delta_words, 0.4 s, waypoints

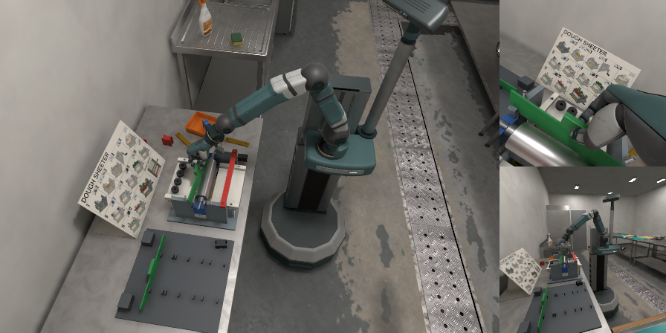R -193 1088 801, -3 96 -27, -99 1 16, 1, tips 17 35 123, 16 57 126, 6 45 63. Base. Camera 1305, 2 80 59, 100 -2 0

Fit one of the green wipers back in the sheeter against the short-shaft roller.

R down 7 tipaway 0t501510497i502488496m500500500 B500500500
